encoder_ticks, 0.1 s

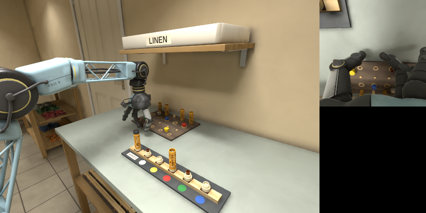R joints -9 15 14 81 -4 84 -77, 656 215 52, 0 -1 -100, -18 98 -1, 38, tips 0 -32 176, 30 124 157, 0 30 178, -30 124 157. Torso joints 78. Camera 358 -481 416, 48 81 -33, 85 -52 -5
1945,2224,2209,2975,2001,3002,1167,38,0,-32,176,30,124,157,0,30,178,-30,124,157,78

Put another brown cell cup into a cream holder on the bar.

1915,2266,2231,2931,1985,3002,1143,38,0,-32,176,30,125,157,0,30,178,-30,124,158,78
